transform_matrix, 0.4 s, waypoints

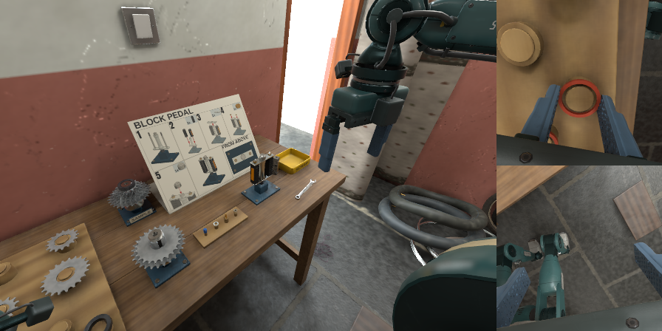R 335 -344 304, 0 0 -100, 0 -100 0, 110. L 338 260 35, 1 1 -100, -100 -3 -1, 41. Base. Camera 110 -37 509, 75 -34 -56, -41 -91 0
right matrix: 1.000 -0.001 0.000 0.335 -0.001 -1.000 0.000 -0.344 0.000 0.000 -1.000 0.304; gripper: 0.110
left matrix: 0.029 -1.000 0.008 0.338 -1.000 -0.029 0.012 0.260 -0.012 -0.008 -1.000 0.035; gripper: 0.041
base: 0.000 0.000 0.000

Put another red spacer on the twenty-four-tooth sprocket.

left matrix: 0.029 -1.000 0.008 0.338 -1.000 -0.029 0.011 0.258 -0.011 -0.008 -1.000 0.047; gripper: 0.031
